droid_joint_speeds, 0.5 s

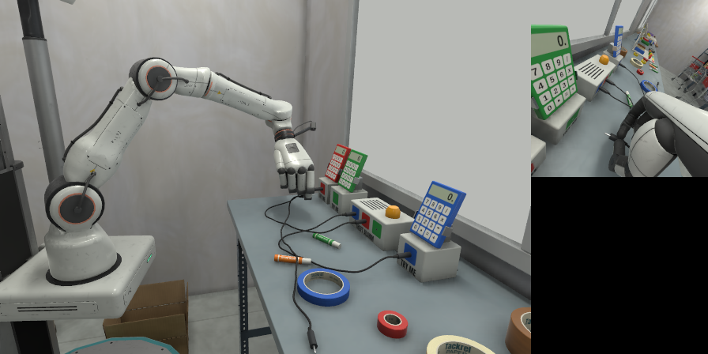R joints -32 31 80 -67 98 95, 653 206 52, 12 2 -99, 17 -99 0, 0, tips 25 54 153, 26 78 156, 10 64 89, -15 61 79, -31 59 72. Torso joints 342. Base. Camera 493 -757 401, 4 96 -27, 100 -4 0

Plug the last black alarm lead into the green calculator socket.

[0.00, 0.03, -0.03, 0.00, 0.02, 0.01, 1.00, 0.000, 0.000, 0.000, 0.000, 0.000, 0.000, 0.000, 0.000, 0.000, 0.000, 0.000, 0.000, 0.000, 0.000, 0.000, 0.000, 0.000, 0.000, 0.000]
